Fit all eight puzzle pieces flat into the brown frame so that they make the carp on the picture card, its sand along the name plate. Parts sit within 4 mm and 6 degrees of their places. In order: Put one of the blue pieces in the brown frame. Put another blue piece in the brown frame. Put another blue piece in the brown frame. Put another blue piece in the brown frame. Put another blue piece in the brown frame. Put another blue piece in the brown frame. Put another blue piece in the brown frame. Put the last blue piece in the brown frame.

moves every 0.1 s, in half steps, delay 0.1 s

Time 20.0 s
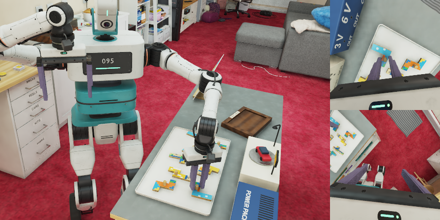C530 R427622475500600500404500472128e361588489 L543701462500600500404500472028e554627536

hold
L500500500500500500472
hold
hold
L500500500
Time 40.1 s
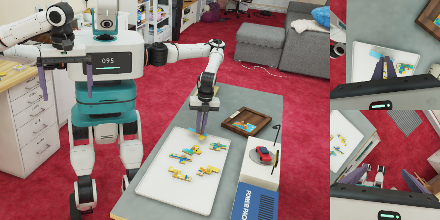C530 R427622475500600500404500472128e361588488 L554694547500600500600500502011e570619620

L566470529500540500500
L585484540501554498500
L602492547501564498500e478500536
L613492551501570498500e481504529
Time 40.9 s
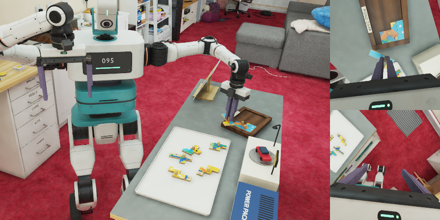C530 R427622475500600500404500472128e361588488 L592685565499600499569500428011e563620634

L617506551502574496500
L616510550502572496500e520504474
L603510545502564496500e520506467
L584510537502552496500e518502466
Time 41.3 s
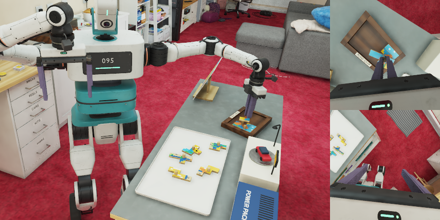C530 R427622475500600500404500472128e361588488 L617687576499600500521500402011e565619630

L556514526502538496500
L533520514501524498500
L517528505
L506532500
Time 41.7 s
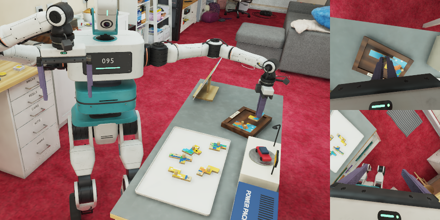C530 R427622475500600500404500472128e361588489 L631690582499600500491500400011e569619624

L501522498
L499510497
L498504499
L500502500
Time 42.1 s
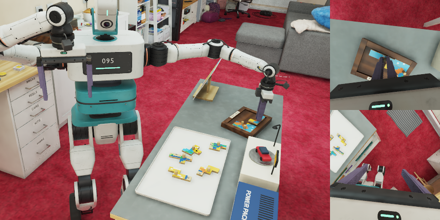C530 R427622475500600500404500472128e361588488 L631695582500600500490500400011e569619623

hold
hold
L500500500
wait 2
L500504500
L498508499500502500500
L498510499
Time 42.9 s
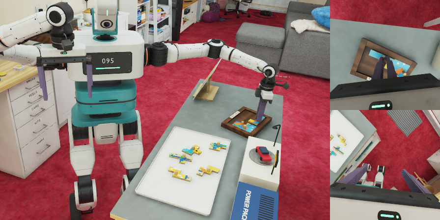C530 R427622475500600500404500472128e361588488 L631695582500600500491500400011e569619623

L500508500
L501508498
L500508496
L502506496
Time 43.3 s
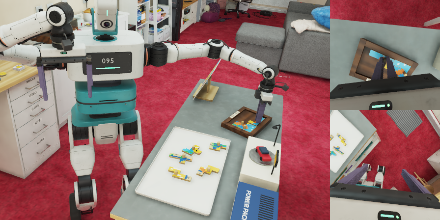C530 R427622475500600500404500472128e361588488 L631697582500600500490500401011e569620622

L501504498
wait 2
L500502500500500500510
L500502500500500500509
hold
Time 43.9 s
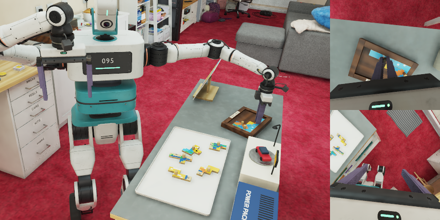C530 R427622475500600500404500472128e361588488 L631698582500600500490500401011e569620622

hold
hold
hold
L500486500
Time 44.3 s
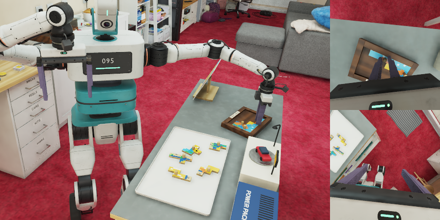C530 R427622475500600500404500472128e361588488 L631698581500600500490500401021e569620622

L502462501
L492460494
L474478480
L456492464500502500500
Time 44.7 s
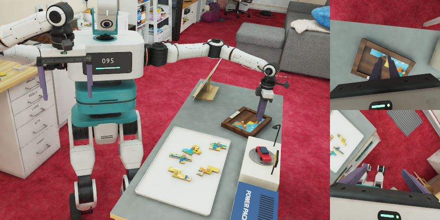C530 R427622475500600500404500472128e361588488 L631692581500600500490500401020e569619623

L438494452500504500500e492502518
L421492439500506500500e490504518
L410492430500506500500e496504509
L403494427499506502504e501502498
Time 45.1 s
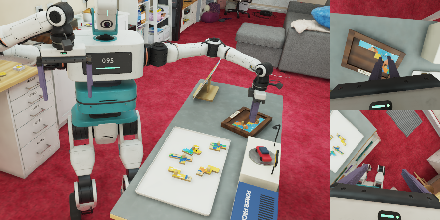C530 R427622475500600500404500472128e361588489 L617691571501600500487500401020e567619627

L401494424499506502500e506500490
L401494424499506502505e511500479
L401496424499506502500e516500468
L401498424498506504500e520502458
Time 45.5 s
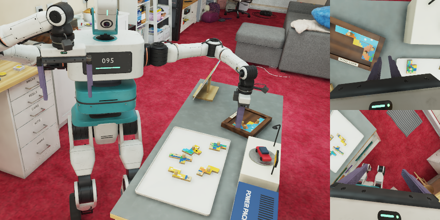C530 R427622475500600500404500472128e361588488 L596689555501600500483501402025e568619625

L401500424498506504500
L401502424499506502503
L403504425499506502500
L403504427499506502500
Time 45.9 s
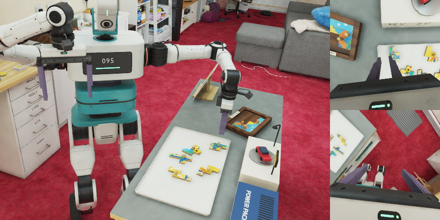C530 R427622475500600500404500472128e361588488 L574689539501600500478500402028e573620614

L403504425499506502500
L403506425499506502500
L403508427499506502500e506502392
L409512432e497500397
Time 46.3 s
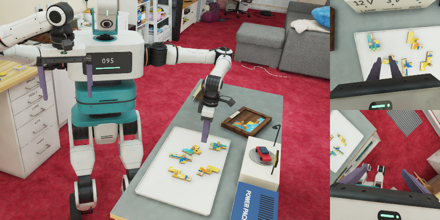C530 R427622475500600500404500472128e361588489 L553690522500600500474500403028e576621593

L423518440499504502500e492504410
L443520455499504502500
L462516471
L480510485
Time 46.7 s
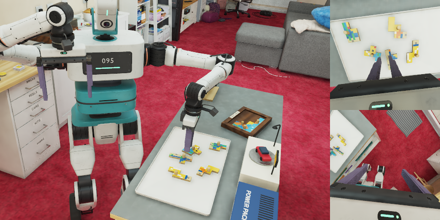C530 R427622475500600500404500472128e361588488 L536694510500600501471501404028e575622573

L492504494
L497502497500502500500
hold
hold
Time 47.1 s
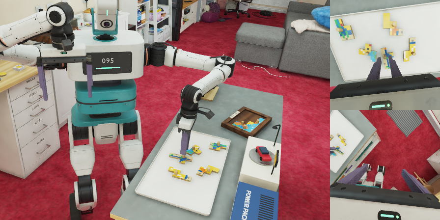C530 R427622475500600500404500472128e361588488 L533695507500600500470500405028e574622570

hold
L500518500
L500536500
L501532498
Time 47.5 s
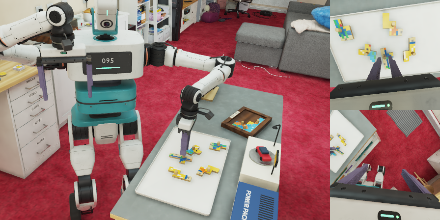C530 R427622475500600500404500472128e361588488 L533697507500600500470500405028e574623570

L500518500
hold
L500502500
hold
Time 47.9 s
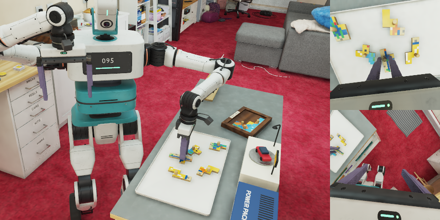C530 R427622475500600500404500472128e361588488 L533701507500600500470500405028e574624569

L500500500500500500472
hold
hold
hold
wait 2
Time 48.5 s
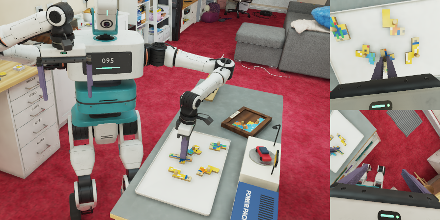C530 R427622475500600500404500472128e361588488 L533701507500600500470500405012e574624569

hold
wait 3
L500466500
L501434503500498500500
L513432516500494500500
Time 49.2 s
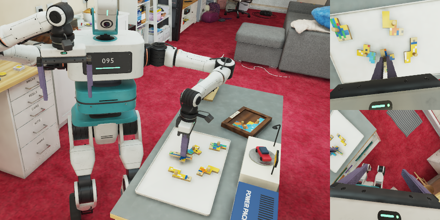C530 R427622475500600500404500472128e361588488 L533696507500600500470500405011e574624570

L528452531500488500500
L546472552500478500500
L559486568500472500500
L570492581502468501500
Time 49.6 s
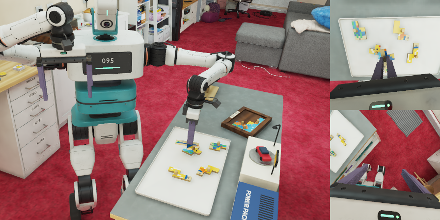C530 R427622475500600500404500472128e361588488 L541687516500600499482499402011e576620580

L576494588502466501500
L579494591502464501500
L578494593503464499500
L579496591501464498500e469500606
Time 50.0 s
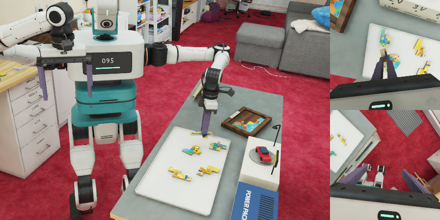C530 R427622475500600500404500472128e361588488 L558686535499600499509500400011e575620605

L580498589501462498500e462504597
L579502591502462501500e459504587
L579504591502464501500e458500576
L580504589501464498500e460500566
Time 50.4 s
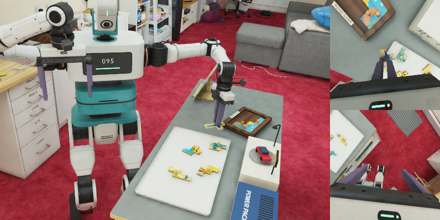C530 R427622475500600500404500472128e361588489 L575685555499600500536500407011e567620628

L579506591501464498500e461500553
L579508591501464498500e466500544
L578508589501464498500e471500533
L569508579503468499500e482500523
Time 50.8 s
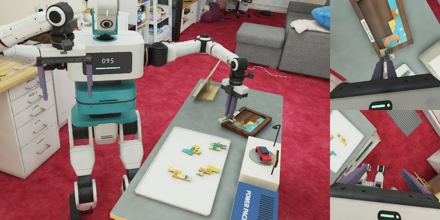C530 R427622475500600500404500472128e361588489 L593687575500600499560500420011e558620640

L555508566503474499500e488500514
L538514544501482498500e494500508
L524520525501490498500e498502506
Re503500499 L511526511e500504500
